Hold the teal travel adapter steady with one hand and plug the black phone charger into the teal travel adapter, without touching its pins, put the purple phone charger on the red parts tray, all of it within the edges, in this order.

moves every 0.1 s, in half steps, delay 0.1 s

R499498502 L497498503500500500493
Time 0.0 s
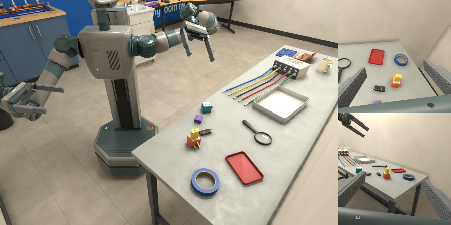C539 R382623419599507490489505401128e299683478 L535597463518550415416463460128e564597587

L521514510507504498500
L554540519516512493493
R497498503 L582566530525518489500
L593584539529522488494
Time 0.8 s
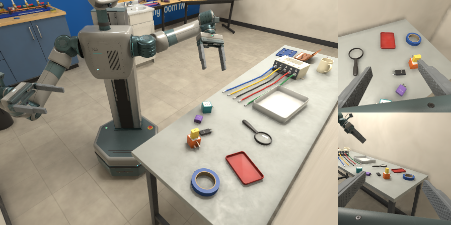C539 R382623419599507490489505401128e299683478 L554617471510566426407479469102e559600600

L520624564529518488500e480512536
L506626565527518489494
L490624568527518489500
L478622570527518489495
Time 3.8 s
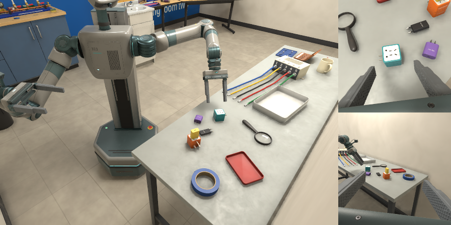C539 R382623419599507490489505401128e299682478 L566671475507581442401500487086e561607598

R497498503
hold
hold
hold
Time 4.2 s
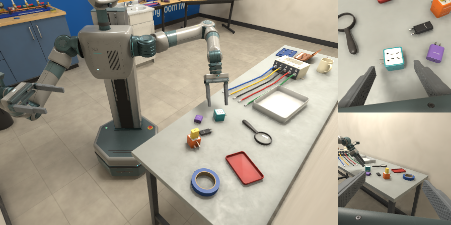C539 R382622419599507490489505401128e299683478 L567672473508581442401500487086e561607598

L501522483499500502500
L504544467e520516457
L504550464e522516456
L505536473e516514466
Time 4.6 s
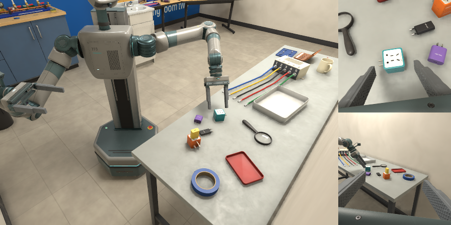C539 R382622419599507490489505401128e299682478 L567677470507581441401500487086e562608595

L500518487
hold
hold
L499498502500500500478
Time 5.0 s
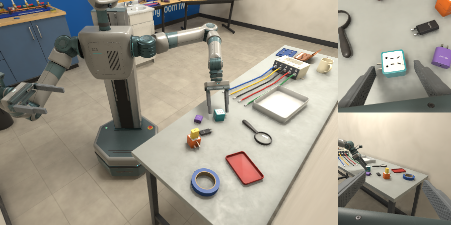C539 R382623419599507490489505401128e299683478 L568681467507581441401500487086e564609591

hold
hold
hold
L499496502500500500460
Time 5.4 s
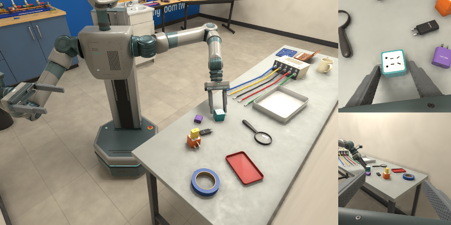C539 R382623419599507490489505401128e299683478 L568681467507581441401499487064e564609591

L499496502500500500460
L499496502500500500490
L499496502500500500490
L499496502500500500490
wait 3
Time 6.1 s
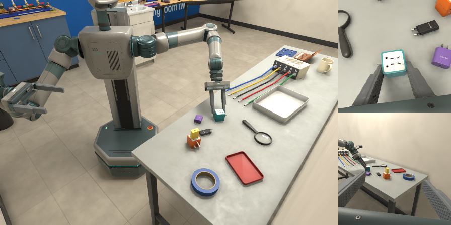C539 R382623419599507490489505401128e299683478 L568681467507581442401499487049e564609591

hold
L496462502
L493428499
L478402489e502498494
L457398474500504500500
L431412455498508499500
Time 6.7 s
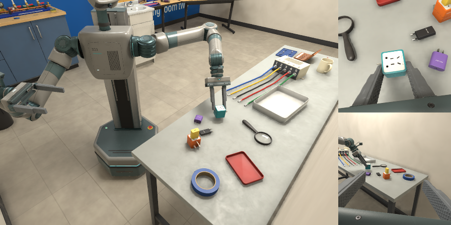C539 R382622419599507490489505401128e299683478 L566670466507581442401499487049e565609590

L413428442500510500500
L399442434500510500500
L392450430500510500500
L390458429498510499500e528520383
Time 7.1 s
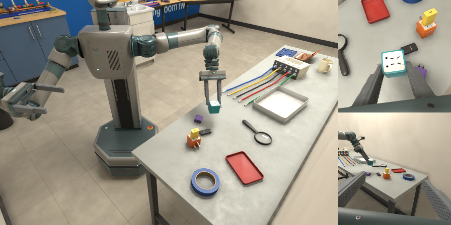C539 R382623419599507490489505401128e299683478 L552658457504581442400500492049e569609577

L389464427498512499500
L387472426497512500500
L386478425499512502500
L384488426499512502500
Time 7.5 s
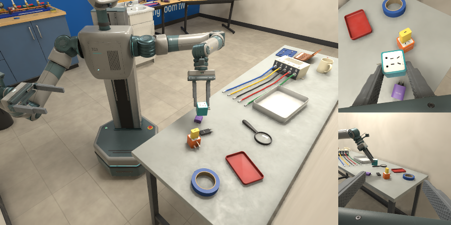C539 R382623419599507490489505401128e299683478 L534653444501581441400500498049e572613556

L384496426500512500500
L384506426500512500500
L387512426498512499500
L387522426497510500500e472522359
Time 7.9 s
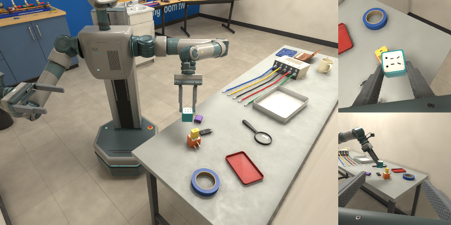C539 R382623419599507490489505401128e299683478 L515653432497581442400500505049e571617531

L387530429497510500500
L389536430499510502500
L390540431500512500500
L395550432500512500500
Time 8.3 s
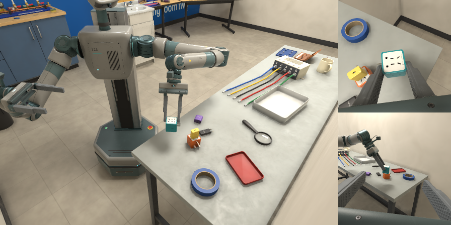C539 R382623419599507490489505401128e299683478 L499657421494581441401500510049e567619515

L401558438497512500500
L423572451
L446580468
L472562484
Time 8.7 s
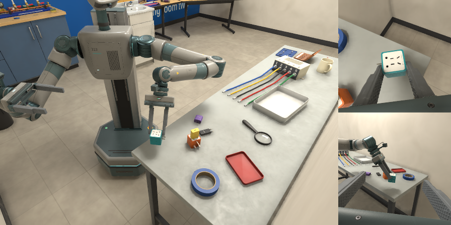C539 R382623419599507490489505401128e299683478 L481669409490581442401500517049e557627496

hold
L497510500500500500500
hold
hold
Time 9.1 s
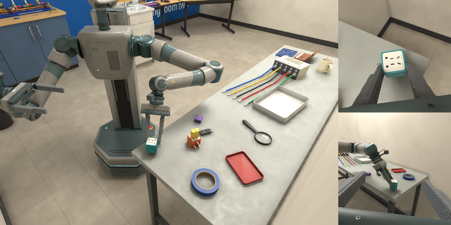C539 R382623419599507490489505401128e299683478 L479675408490580441401500517049e556630495

hold
L500508503
L500518503
L500526503
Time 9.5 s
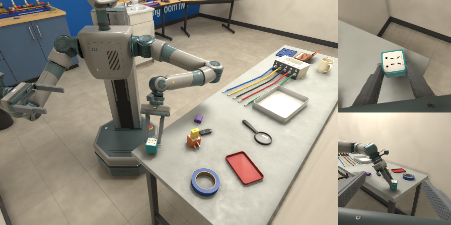C539 R382623419599507490489505401128e299683478 L479677408490581442401500517049e556630495

L499526502
L499518502
L499510502500500500526
hold
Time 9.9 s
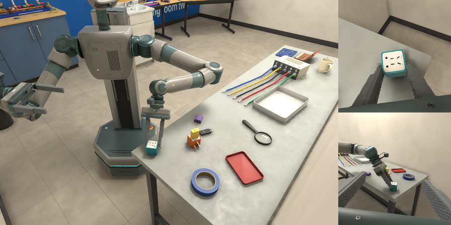C539 R382623419599507490489505401128e299683478 L479681408490581442401500517064e556632495

hold
hold
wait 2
R524506494503498503497 L508456522500492500500
R550516484506498505494 L515418541500484500500
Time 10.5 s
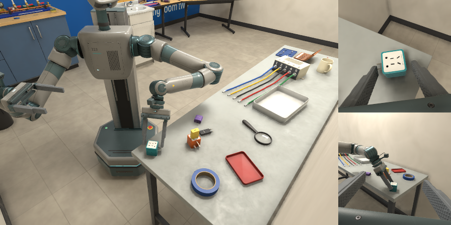C539 R382623419599507490489505401127e300682478 L479681408490581442401499517075e556632496

R571522478508496509500 L527400549503472500500
R576526478509498511500 L536414544504464501500
R578528479511498512500 L544436534509456502500
R578528479511498512495 L549448528510452503497
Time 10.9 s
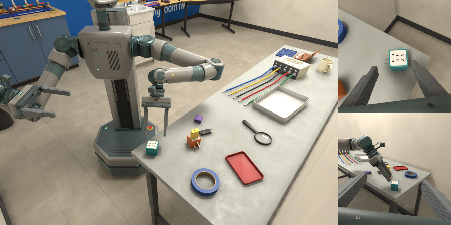C539 R393626415599512492491509401122e306681473 L484667415498581442400499501075e558625496

R579528480508498512500 L553456527510452503500
R578528482507498514500e551486467 L555458525510452503500e496470489
R578530485507498514500 L556460526510450503500
R577530486507498514495 L556460526510450503500
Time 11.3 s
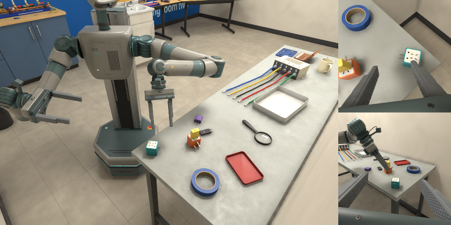C539 R406632412598520495492514401117e313678467 L493659419511585448404497474072e557621495

R576532488506498515500 L556462526510450503500
R576534488504498517497 L555464525510450503500
R576534491504500517500e530484480 L555468525510450503500e495468493
R576536493504500517497e552484476 L553474524510452503497e498454499
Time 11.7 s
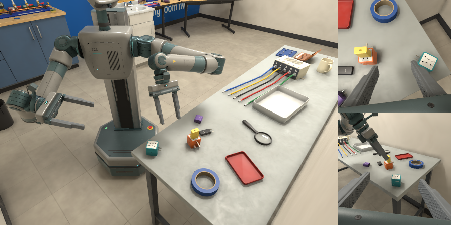C539 R419637409596528497492517402109e321675463 L502654423523588458415497447072e557617494

R576536496503500518500 L552478525510452503500e500442506
R576536496503498518500 L550482524510452503500e501442508
R575538498502500520500 L553486524509450502500e502448510
R574538499499500520494 L554490522506450502500e503454513
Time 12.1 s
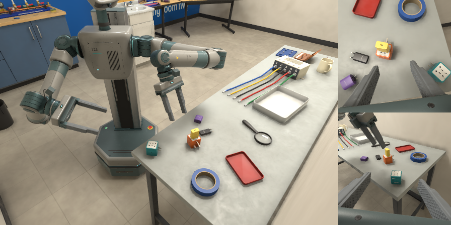C539 R433644408593538499491518402106e330672459 L511651427531591471433499426069e557607496

R572540501499500520500 L556496521503450503500e503458515
R572542501498500522497 L557502519502450501500e506466518
R572544501498500522500 L555508518500450500500e503474513
R570544501495502525497 L555514515500450500497e502482510
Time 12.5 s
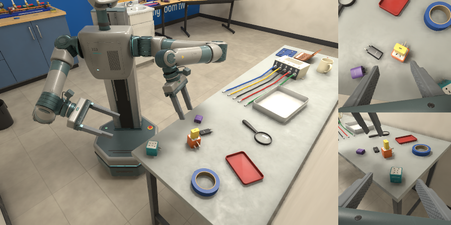C539 R445651408587548499489517402097e338668456 L521650430536592483457500410069e558601499

R568546503494502523500 L555520515500450500500
R568546503492502525496 L552524515500450500500
R567548501491502526500 L552528515500450500500e503510503
R564548502490502528497 L548530514500450500500e502496504
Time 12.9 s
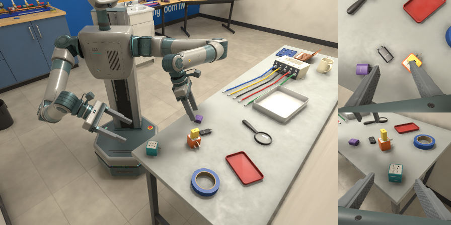C539 R457659407580560496487512402090e348664453 L530654432539592494485500401066e559601501

R558548499488504527500 L544534513500450500500
R555548499487504525500 L537538512500452500500
R552548497489502519500 L532558511500458500500
R548548496493502515500 L529580512500464500500
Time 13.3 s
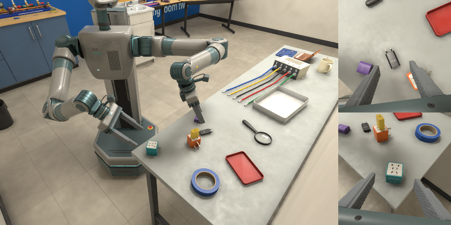C539 R466666407571570492484504401087e355661452 L537659433539592504510500400066e559601501

R545548496 L522600511500470500500
R542544496 L512602507498474499500
R528530498 L503574505e498526490
L500538503e496510492
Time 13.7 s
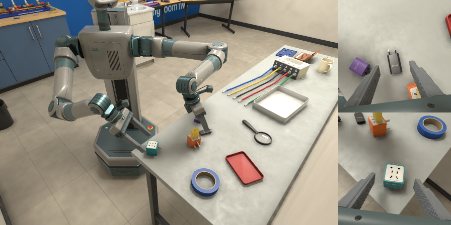C539 R474675406566574489484500401087e363659452 L542675435537592512529501404066e560607500

L499510502
hold
R499498502
hold
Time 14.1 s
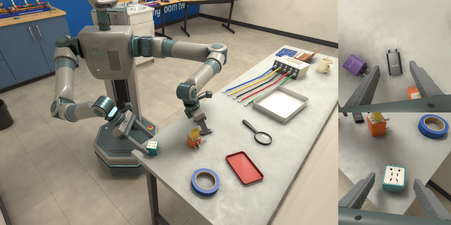C539 R476677406566574489483500401087e364660453 L542680435537592513532500405066e560608500

R510510501 L502508504500498500500
R531532500 L509528505
R541544498 L514540509
R538540498 L515538507
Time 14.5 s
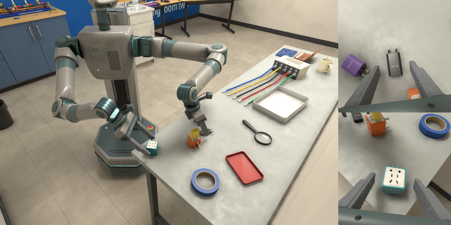C539 R479680405566574489484500401087e366660453 L543682435537592513533500406066e560609500

R524524499 L508524506499500502500
L502508504
hold
R499498502 L499498502
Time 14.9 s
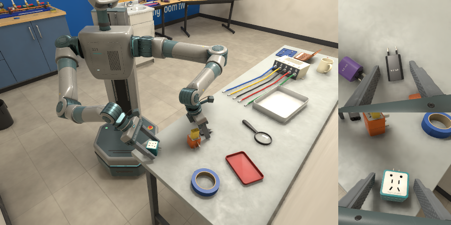C539 R483684405566574489484500401087e370661455 L544687436537592513533500406066e561611501

R499498502498500499477 L499498502500500500481
hold
hold
hold
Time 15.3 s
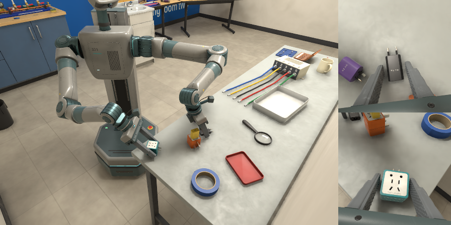C539 R483685405566574489484500401064e370662455 L544687436537592513533500406047e561611501

R499496502500500500460 L499496502500500500460
R499496502500500500460 L499496502500500500460
R499496502500500500490 L499496502500500500490
R499498502500500500490 L499498502500500500490
R497498503500500500490 L499498502500500500490
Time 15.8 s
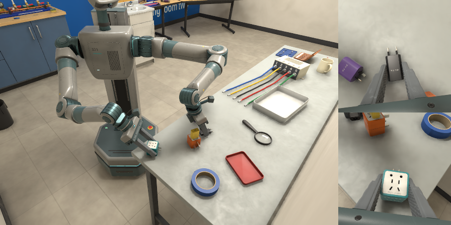C539 R483685405566574489484500401050e370662455 L544687436536592513533500406033e561611501

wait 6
R499496502
R497496503
hold
R497494503
hold
hold
L493458502
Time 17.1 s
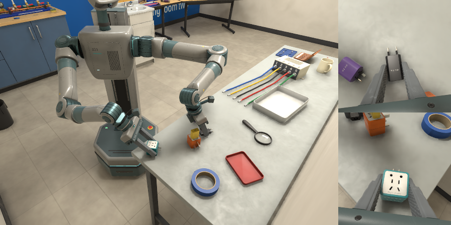C539 R483684405566574489484500401050e370662455 L544687436536592513533500406033e561611501

L487420503499500502500
L471400504498502512500
L455408507498506524500e504470514
L442424506498508537500
